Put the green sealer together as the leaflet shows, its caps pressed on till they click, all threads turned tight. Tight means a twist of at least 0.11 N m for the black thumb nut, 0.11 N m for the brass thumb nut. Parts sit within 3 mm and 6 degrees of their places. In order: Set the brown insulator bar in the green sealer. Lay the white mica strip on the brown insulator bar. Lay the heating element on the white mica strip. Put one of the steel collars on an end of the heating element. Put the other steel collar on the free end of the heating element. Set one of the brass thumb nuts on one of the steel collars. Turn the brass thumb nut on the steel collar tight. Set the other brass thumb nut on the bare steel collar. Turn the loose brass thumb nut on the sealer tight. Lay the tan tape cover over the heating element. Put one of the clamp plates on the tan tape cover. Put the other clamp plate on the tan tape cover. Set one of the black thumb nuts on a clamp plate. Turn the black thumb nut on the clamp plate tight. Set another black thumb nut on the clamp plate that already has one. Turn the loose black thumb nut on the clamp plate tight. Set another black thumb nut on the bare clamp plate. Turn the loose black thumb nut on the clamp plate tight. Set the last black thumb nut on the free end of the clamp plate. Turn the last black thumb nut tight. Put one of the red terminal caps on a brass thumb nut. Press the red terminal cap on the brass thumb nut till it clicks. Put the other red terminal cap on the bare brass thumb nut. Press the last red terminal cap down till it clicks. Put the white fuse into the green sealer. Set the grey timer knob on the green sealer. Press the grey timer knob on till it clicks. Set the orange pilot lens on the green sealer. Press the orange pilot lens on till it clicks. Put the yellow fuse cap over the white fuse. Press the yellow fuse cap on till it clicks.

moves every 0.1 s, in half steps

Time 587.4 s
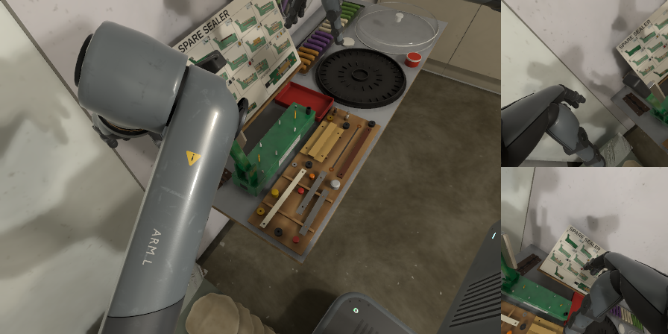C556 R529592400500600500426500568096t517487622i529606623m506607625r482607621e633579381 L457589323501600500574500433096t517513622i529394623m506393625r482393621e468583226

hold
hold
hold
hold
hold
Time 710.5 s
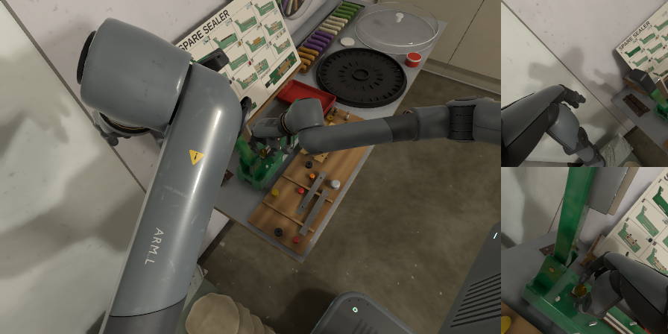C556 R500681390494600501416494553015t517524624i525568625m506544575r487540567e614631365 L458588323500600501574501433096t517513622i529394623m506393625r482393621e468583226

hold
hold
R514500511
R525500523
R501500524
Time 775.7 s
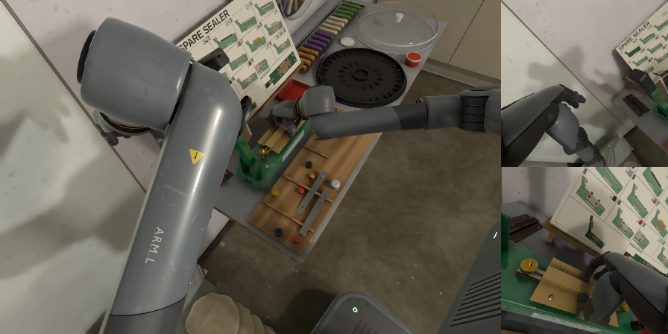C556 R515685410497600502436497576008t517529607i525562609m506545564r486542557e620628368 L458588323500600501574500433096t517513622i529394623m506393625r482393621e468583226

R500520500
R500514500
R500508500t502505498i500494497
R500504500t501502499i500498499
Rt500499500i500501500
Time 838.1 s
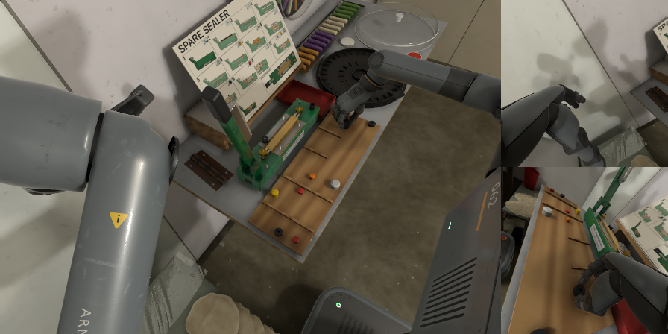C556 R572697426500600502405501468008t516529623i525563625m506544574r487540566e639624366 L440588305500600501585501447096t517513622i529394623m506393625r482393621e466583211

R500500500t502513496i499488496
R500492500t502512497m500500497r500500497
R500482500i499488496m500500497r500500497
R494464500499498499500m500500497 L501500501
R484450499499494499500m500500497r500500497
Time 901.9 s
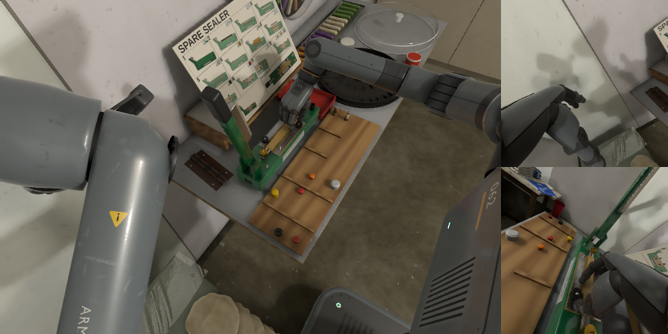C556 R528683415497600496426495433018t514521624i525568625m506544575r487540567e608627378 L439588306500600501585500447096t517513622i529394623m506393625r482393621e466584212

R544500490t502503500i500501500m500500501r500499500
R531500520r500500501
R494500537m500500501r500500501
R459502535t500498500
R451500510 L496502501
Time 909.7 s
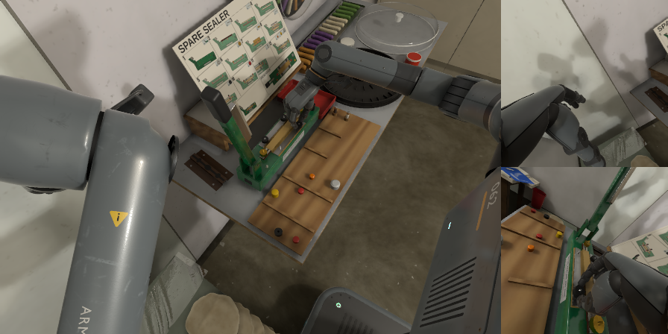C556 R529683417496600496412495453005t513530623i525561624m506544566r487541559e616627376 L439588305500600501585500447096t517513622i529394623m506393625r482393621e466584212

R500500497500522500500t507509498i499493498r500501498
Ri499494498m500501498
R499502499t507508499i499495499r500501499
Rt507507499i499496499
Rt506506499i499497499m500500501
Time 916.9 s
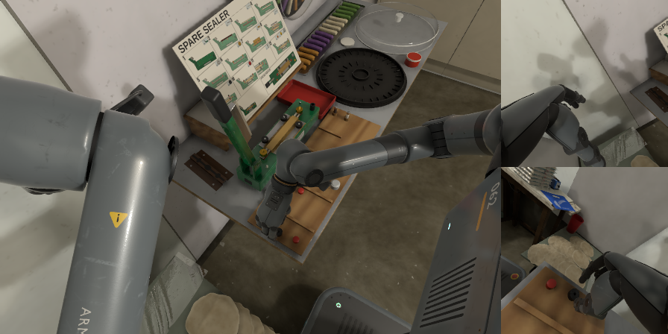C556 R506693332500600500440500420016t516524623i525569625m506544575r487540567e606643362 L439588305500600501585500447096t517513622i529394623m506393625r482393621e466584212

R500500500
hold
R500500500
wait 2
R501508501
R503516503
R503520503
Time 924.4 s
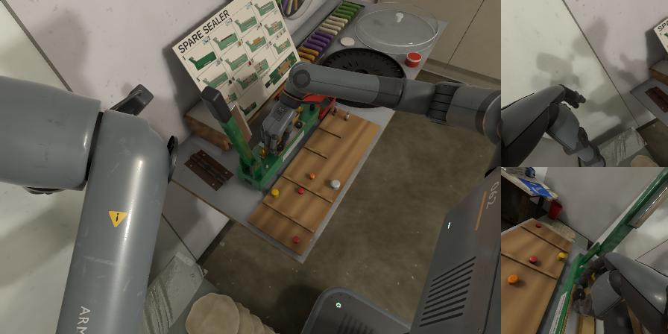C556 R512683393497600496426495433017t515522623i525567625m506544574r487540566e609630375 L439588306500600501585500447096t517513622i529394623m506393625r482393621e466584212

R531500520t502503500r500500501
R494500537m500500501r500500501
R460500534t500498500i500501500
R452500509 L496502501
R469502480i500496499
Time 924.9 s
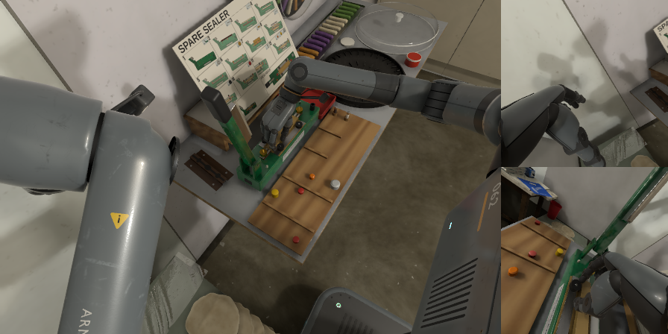C556 R510683398497600495426495433015t518524623i525568625m506543575r487540567e604629376 L439588305500600501585501447096t517513622i529394623m506393625r482393621e466584212

R504498462
R537500463
R544502490t501503500i500501500
R530500521t502504500
R494500540
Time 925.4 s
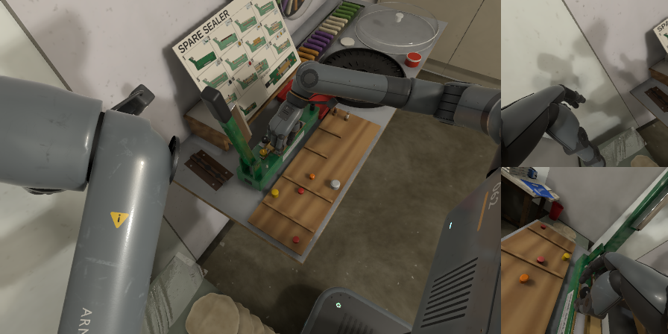C556 R516682394496600496426495433015t516524623i525568624m506543575r487540567e612629375 L440588305500600501585501447096t517513622i529394623m506393625r482393621e466584212

R462500535t501500500
R452500509i500498500
R467502479
R504498462
R537500463t498501500
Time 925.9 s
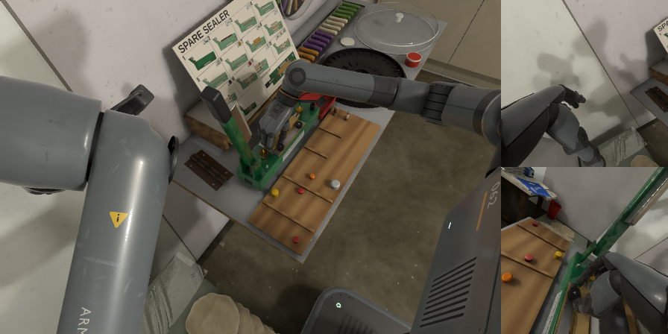C556 R510682394496600496426495433018t516521624i525568625m506543575r487540567e606630376 L439588305500600501585500447096t517513622i529394623m506393625r482393621e466584212

R544502490t501503500
R530500521t501505500
R496500538t501502500
R462500535
R452500511t500499500
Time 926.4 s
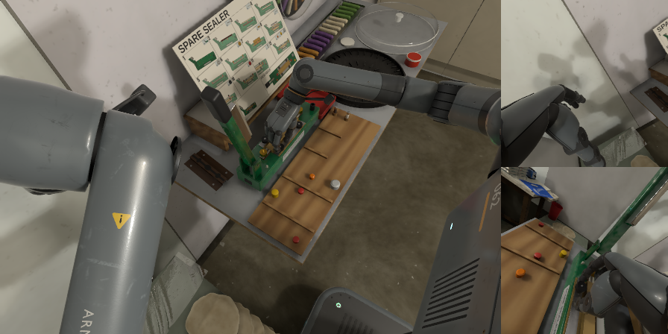C556 R513682398496600496426494433016t517525624i526572625m506543575r487540567e606629376 L440588305500600501585501447096t517513622i529394623m506393625r482393621e466584212

R467502479t500499500
R504500462
R535500465
R544500490
R531500520t502504499
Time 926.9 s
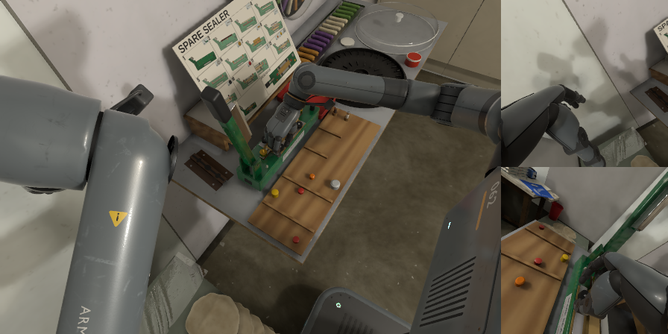C556 R515683393496600496426495433016t516523624i525568625m506543575r487540567e611630375 L439588305500600501585500447096t517513622i529394623m506393625r482393621e466584212

R496500538t501502500
R462500535
R451500510
R467502479t500499500
R504500462
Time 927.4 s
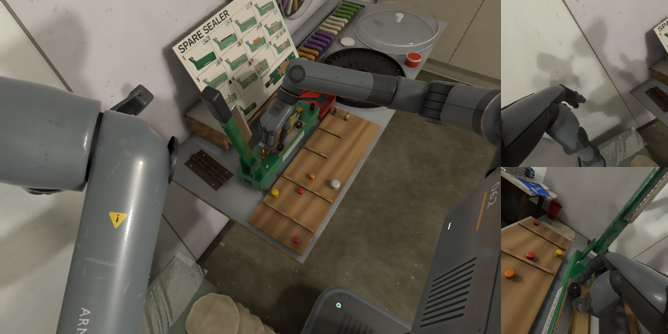C556 R509682396497600496426495433015t518524624i525567624m506543575r487540567e604630376 L439588305500600501585500447096t517513622i529394623m506393625r482393621e466584212

R535502465t498501500
R544500490
R531500520
R496500538
R462500535
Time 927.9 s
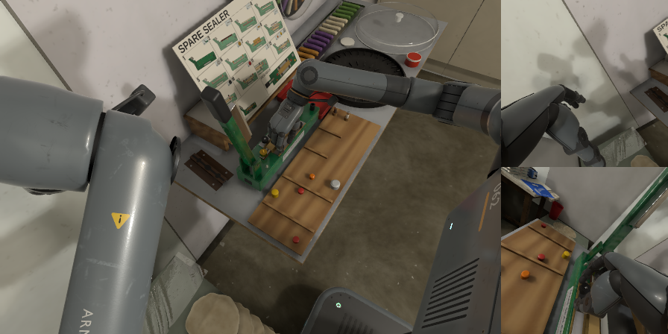C556 R515683396496600496426494433016t516524624i526570625m506543575r487540567e609629375 L440588305500600501585501447096t517513622i529394623m506393625r482393621e466584212

R453500510
R467502479
R504500462
R535502465
R544502490
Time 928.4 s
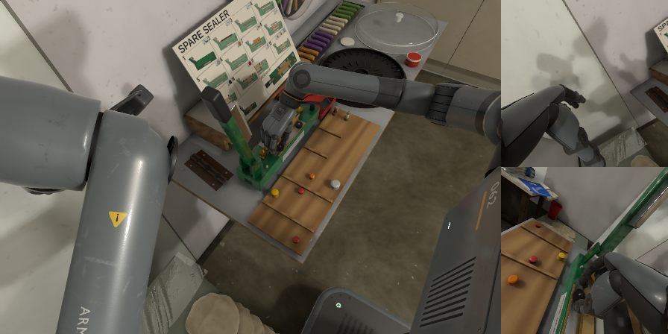C556 R512683393496600496426495433018t514522624i525568625m506543575r487540567e609630375 L439588305500600501585500447096t517513622i529394623m506393625r482393621e466584212

R531500520t503504499
R494500537
R462500535t501500500
R453500510t500499500
R469500477
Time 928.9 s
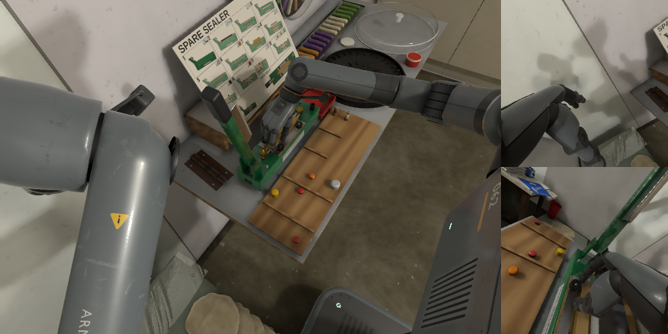C556 R510683398497600495426495433015t518524624i525568625m506543575r487540567e604629376 L439588305500600501585501447096t517513622i529394623m506393625r482393621e466584212

R504498462
R534502463e549500493
R537502483
R518500507t502504500
R496498518
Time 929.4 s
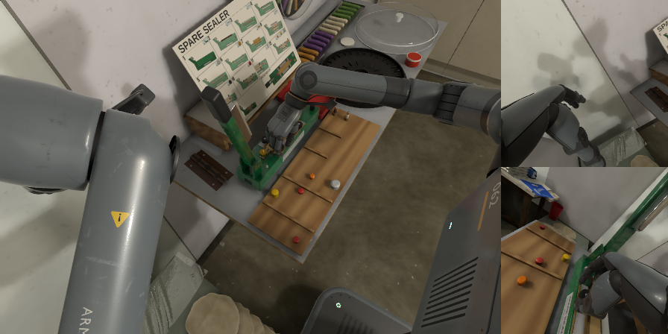C556 R515682393496600496426495433015t516524623i525568625m506543575r487540567e611629375 L440588305500600501585501447096t517513622i529394623m506393625r482393621e466584212

R480500517t500501500
R483502511
R496500504
Rt500499500
hold
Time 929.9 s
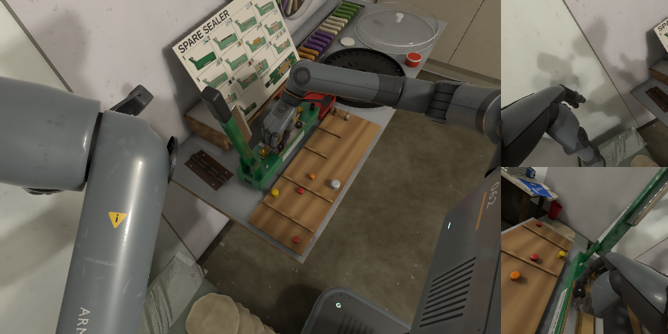C556 R512683395496600496426495433014t517525623i525568625m506543575r487540567e607629376 L439588305500600501585500447096t517513622i529394623m506393625r482393621e466584212

hold
hold
hold
hold
R496500516
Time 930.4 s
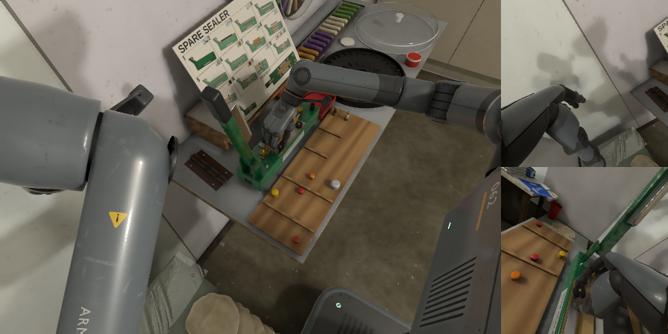C556 R512683395496600496426495433015t517524623i525568625m506543575r487540567e608629376 L439588305500600501585500447096t517513622i529394623m506393625r482393621e466584212

R490500527
R480500506
R479500476
R501500462500500500500
R534502463
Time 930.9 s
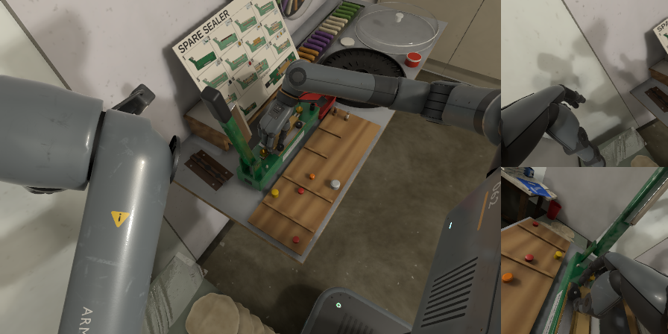C556 R510682394497600496426495433017t515522624i525568625m506543575r487540567e606629376 L439588305500600501585500447096t517513622i529394623m506393625r482393621e466584212

R544502490t501503500
R531500520t502504500
R496498538t501502500
R462500535t501500500
R453500510
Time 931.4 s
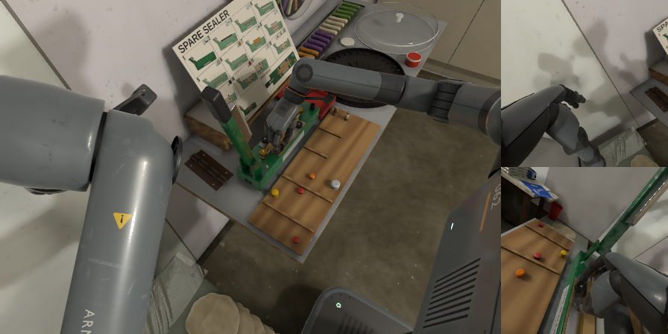C556 R512682398496600495426494433016t517525624i526572625m506543575r487540567e606629376 L440588305500600501585501447096t517513622i529394623m506393625r482393621e466584212

R467502479
R504500462
R535500465t498501500
R544502490
R531500520t502504499
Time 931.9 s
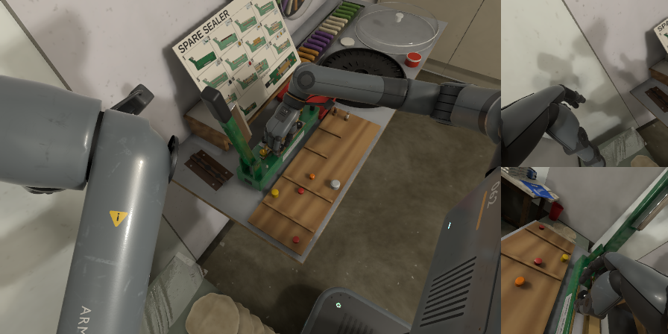C556 R515683393497600496426495433016t516523624i525568625m506543575r487540567e611630375 L440588305500600501585500447096t517513622i529394623m506393625r482393621e466584212

R496498538
R462500535t501501500
R452500511
R467502479t500499500
R504500462
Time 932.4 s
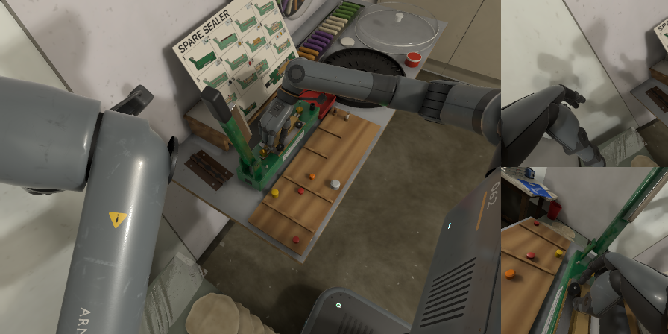C556 R509683396497600495426495433015t518524624i525567624m506543575r487540567e604629376 L439588305500600501585500447096t517513622i529394623m506393625r482393621e466584212

R535500465t498500500
R544502490t501502500
R531500520t502504500
R494498537t501502500
R462500535
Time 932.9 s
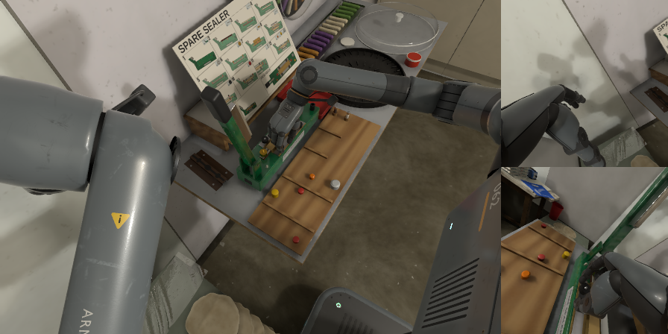C556 R515682396497600495426494433016t517525623i526570625m506543575r487540567e609629376 L440588305500600501585501447096t517513622i529394623m506393625r482393621e466584212

R452500511t500499500
R467502479t500499500
R504500462
R534500463t498501500
R537502483t501503500
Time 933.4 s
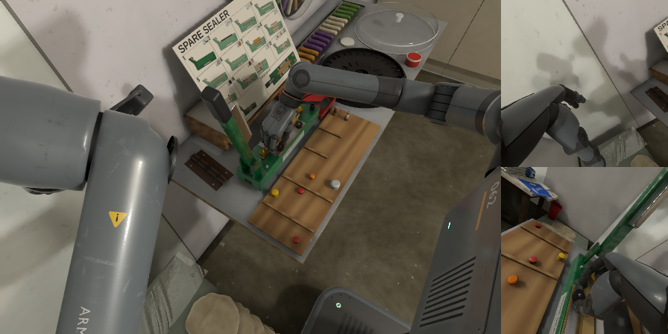C556 R512683393497600496426495433018t515521624i525568625m506543575r487540567e609630375 L439588305500600501585500447096t517513622i529394623m506393625r482393621e466584212

R520500506499498501500
R501500516499488501500t501502500
R487502513499476499500t501500500
R484502510500472497500
R487502507500472500500
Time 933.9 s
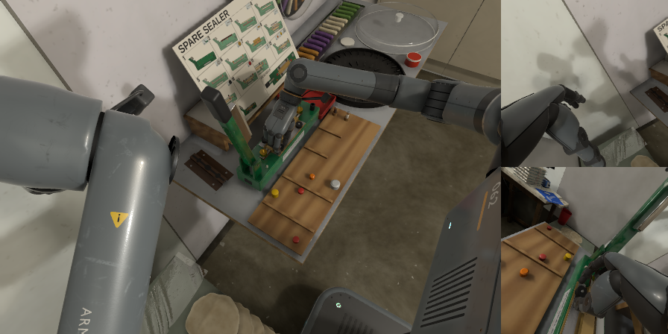C556 R513683395498600495437494423014t517525624i525568625m506543575r487540567e604628377 L439588305500600501585501447096t517513622i529394623m506393625r482393621e466584212

R494500503500482500500
R499502501t499499500
R501502501
hold
Rt499499500
hold
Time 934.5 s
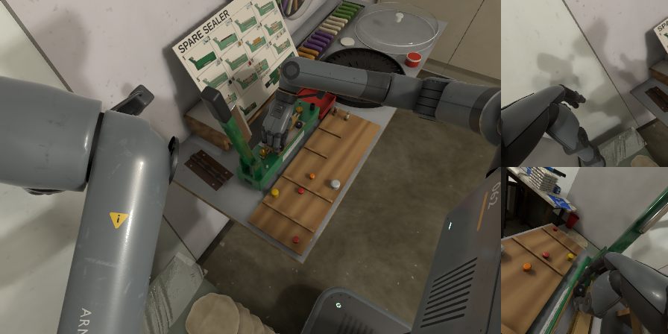C556 R512683395498600495443495418014t517525623i525568625m506543575r487540567e600628378 L440588305500600501585501447096t517513622i529394623m506393625r482393621e466584212

Rt499498500
hold
Rt500501500i500498500
R500502500501500501500t500504500i500496500
Ri500496500
Rt500504500i500496500
Ri500496499m500500499r500500499
Rt502514496i499485495m500500497r500500497
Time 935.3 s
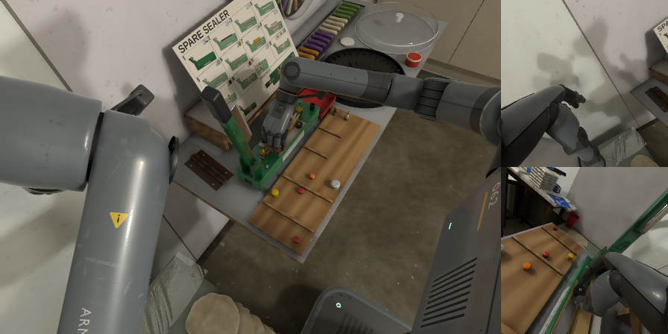C556 R512683395498600495443495418009t517528623i525565625m506543575r487540567e601628377 L440588305500600501585501447096t517513622i529394623m506393625r482393621e466584212

R500502500t503524491i498475489
Rt503525490i498475488m500500497r500500497
Rt503525491i498475489m500500497r500500497
Rt505523491m500500497r500500497
Rt506522492i498476490m500500497r500500497
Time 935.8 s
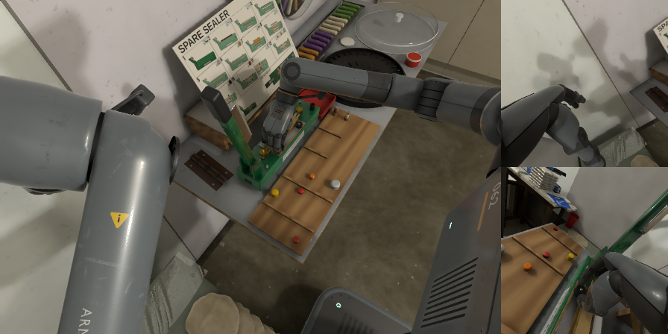C556 R512683395498600495443495418004t514532622i525562624m506544570r487540562e601628377 L440588305500600501585501447096t517513622i529394623m506393625r482393621e466584212

R497500503t507520493i498479491m500500497r500500497
Rt507517495i499481493m500500497
R497500503500502500500t506513497i499485495m500500497r500501497
R499500501500514500500t506511497i499487496m500500497
R499500501500528500500t505509498i499489497
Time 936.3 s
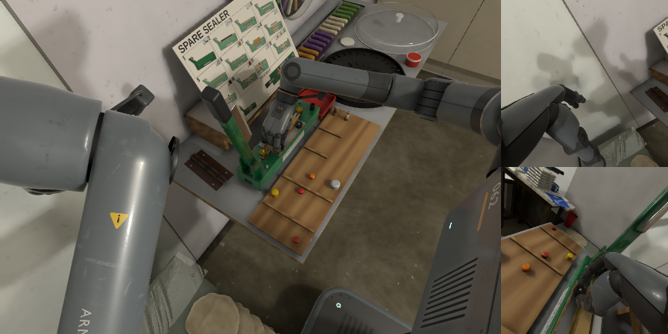C556 R512683395498600495439495421006t516531623i525562624m506544566r487541558e602628377 L440588305500600501585501447096t517513622i529394623m506393625r482393621e466584212

R500500503500534500500t504508498i499492497m500501498r500501499
R500502500499532501500t503506499i499493498
R500502500501520501500t502506499i499493498r500501499
Rt502507498i499492497r500501499
R500502500500502500500t503508498
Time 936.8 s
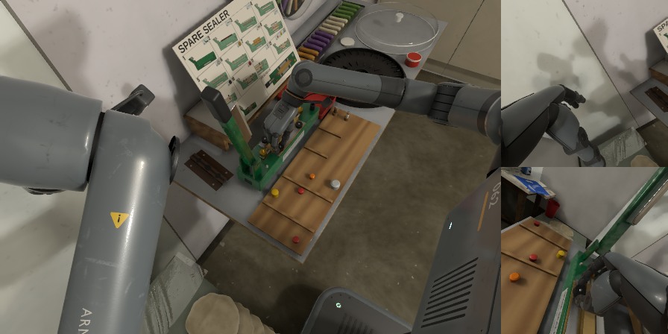C556 R512683395496600497424495435007t516530623i525562625m506545564r486542557e608630375 L440588305500600501585501447096t517513622i529394623m506393625r482393621e466584212

hold
Rt503511497i499490497
Rt504516496i499485495
Rt504517495i499484494
Ri499483494
Rt503512497i499488496
Rt501504499i500496499
Rt500499500i500501500
Rt500499500i500501500
Rt500498500i500502500
R500502500500496500500t500497500i500502500
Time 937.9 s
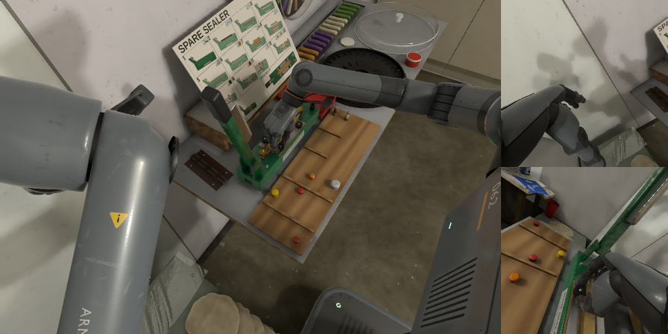C556 R512683395496600496424495435009t516529623i525564625m506545564r486543556e608630375 L440588305500600501585501447096t517513622i529394623m506393625r482393621e466584212

R499502504500492500500t500496500i500503500
R494500517
R489500525t500496500
R480500506
R480500477
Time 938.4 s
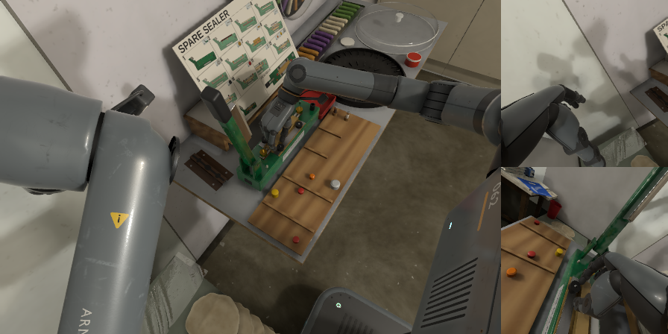C556 R510683397497600496426495433015t518524623i525565624m506545564r486543556e604629376 L440588305500600501585501447096t517513622i529394623m506393625r482393621e466584212

R503500463i500501500e525502497
R532502465
R542500491t501503500
R533500518
R497500537t501503500m500500502r500499502
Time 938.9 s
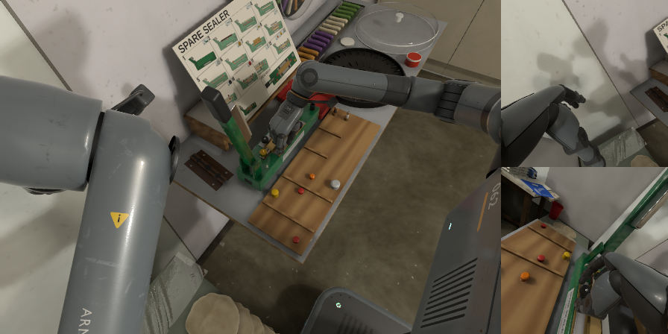C556 R516683395496600496426495433015t516525623i525567624m506545564r486543556e612629376 L440588305500600501585501447096t517513622i529394623m506393625r482393621e466584212

R462500535t501501500i500501500m500499505r500499505
R451500513m500500506r500499505
R467502482m500499505r500499504
R503500463t499500500m500500507r500499506
R535500465t499507499i500496499m500500504r500499504
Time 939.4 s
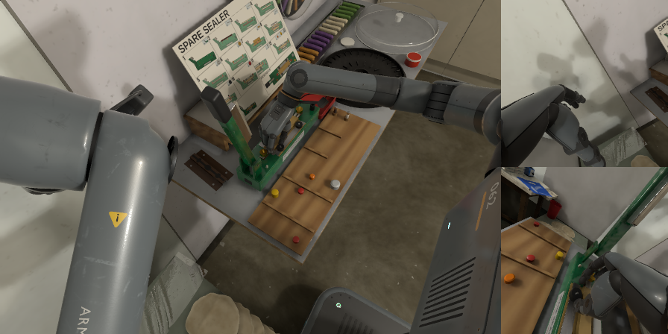C556 R511683394497600497426495433017t514522623i525567624m506543573r487541564e606629376 L439588305500600501585500447096t517513622i529394623m506393625r482393621e466584212

R545500489t502514498i499490498m500500499r500500499
R531500517t504518497i499488497r500500497
R493500535t501496501i501506502m500500502r500500502
R460502537
R449500520t499489502i501510502
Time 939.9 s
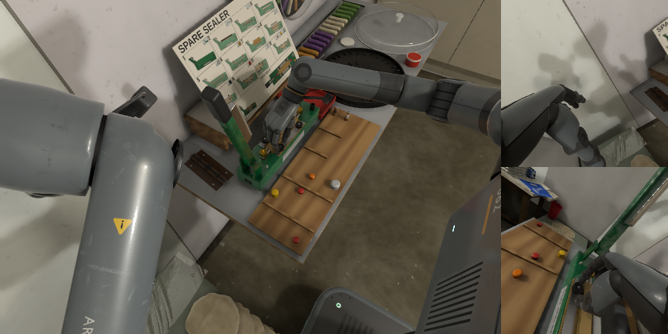C556 R511682398496600496426495433012t517527623i525568625m506544574r487541566e606628377 L440587304499600501585501447096t517513622i529394623m506393625r482393621e466584212

R465510485i500504501
R504504465i500501500
R535502462
R537500480i500499499
R520500503499498501500i500499500
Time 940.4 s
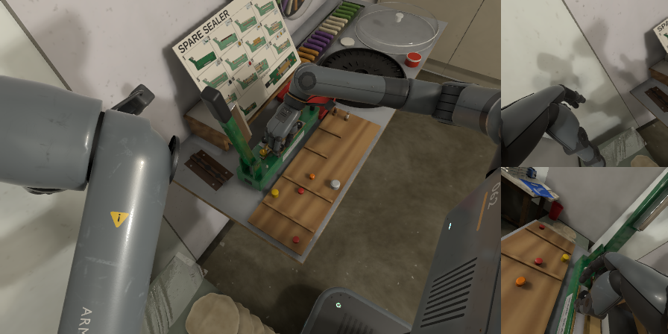C556 R514683392496600497426495433016t516524623i526569625m506544575r487541567e611630375 L440588305500600501585501447096t517513622i529394623m506393625r482393621e466584212

R500500517499488501500i500499500
R489502514499476499500
R487502510499470499500
R490502507500472500500
R494502503500484500500
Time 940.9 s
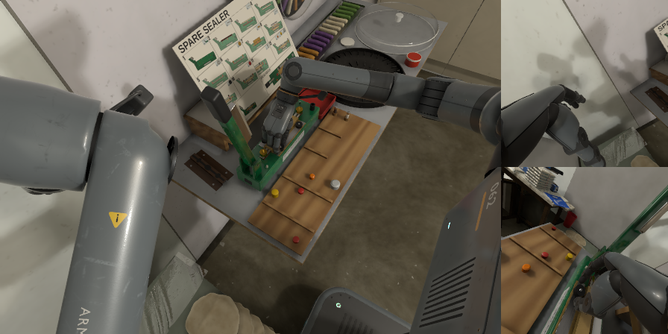C556 R512683395497600495442494419015t517525623i525569625m506544575r487541567e602628378 L439588305500600501585500447096t517513622i529394623m506393625r482393621e466584212

R497502500500494500500
hold
hold
Rt499499501
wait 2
Rt499499500
Rt500504500i500497500
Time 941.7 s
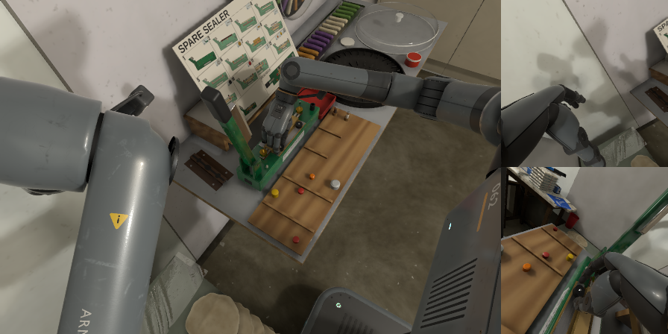C556 R512683395497600495443494418015t517525624i525569625m506544575r487541567e601627378 L440588305500600501585501447096t517513622i529394623m506393625r482393621e466584212

Rt500505500i500494500
R500502500t500502500i500499500
R499502499t501513497i499489497m500500499r500500499
Rt502523492i498479492m500500497r500500497
Rt502526491i498476491
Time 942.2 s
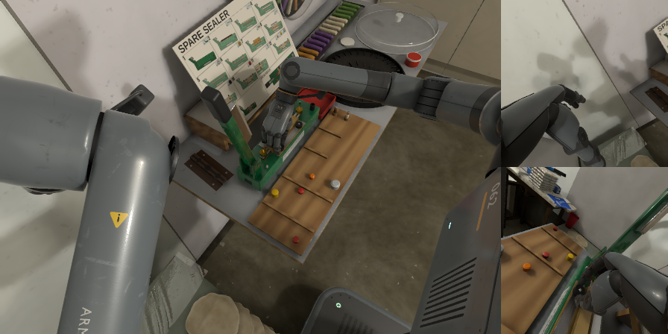C556 R512683395498600495443494418006t517530623i525562624m506544574r487541565e601628378 L440588305500600501585500447096t517513622i529394623m506393625r482393621e466584212

Rt502519494i499483494m500500497r500500497
Rt503517495i499484494m500500497r500500497
R499500501501500499500t503514496i499487495m500500497
Rt503511497i499490497m500500497r500500497
Rt503508498i500493498m500500497r500500497
